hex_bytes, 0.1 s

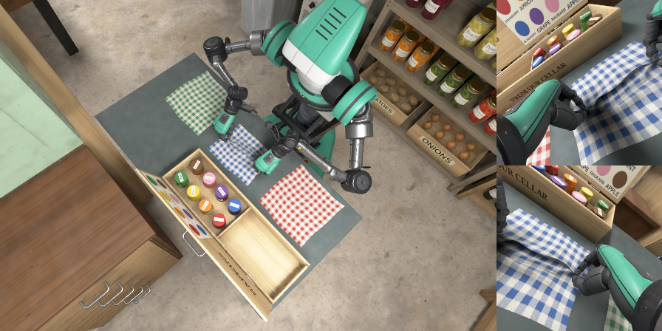R -32 1251 626, 10 99 -10, -69 0 -73, 0, tips 16 38 122, 17 52 123, 6 45 62, -10 43 56, -22 42 51. L 105 1249 495, -9 99 10, 75 0 66, 0, tips 16 -37 123, 20 -51 124, 7 -45 62, -10 -43 56, -22 -42 51. Base. Camera 1264, 4 93 37, 100 -5 0

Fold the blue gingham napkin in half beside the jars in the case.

8038007E1800800800FFF8008008008008008008008008008008008008008008008017FF7E2800800800FFF800800800800800800800800800800800800800800800800800800
